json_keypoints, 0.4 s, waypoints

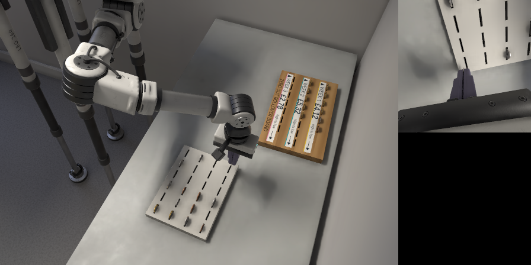R 693 -143 61, 0 0 -100, -99 -11 0, 1. Base. Camera 897 -682 978, -30 51 -81, 86 51 0
{"arm": {"points": [693.5, -143.4, 181.4, 703.5, -141.8, 61.4, 683.0, -144.2, 61.4]}, "base": [0.0, 0.0, 0.000]}

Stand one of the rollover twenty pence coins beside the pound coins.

{"arm": {"points": [757.9, -1.2, 215.2, 767.3, 0.6, 95.2, 747.5, -2.3, 95.3]}, "base": [0.0, -0.1, 0.000]}
